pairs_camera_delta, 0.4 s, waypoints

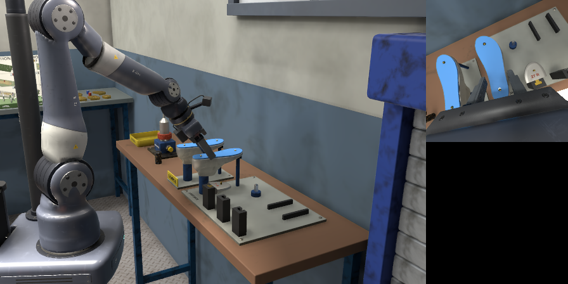R -16 29 1250, 52 73 45, 36 28 -89, 49. Base. Camera 1389, 0 -96 -29

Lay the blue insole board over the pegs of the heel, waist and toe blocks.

position x=-1 y=-5 z=-2 rotation rx=+0.0 ry=+0.0 rz=+0.2 grip=+10
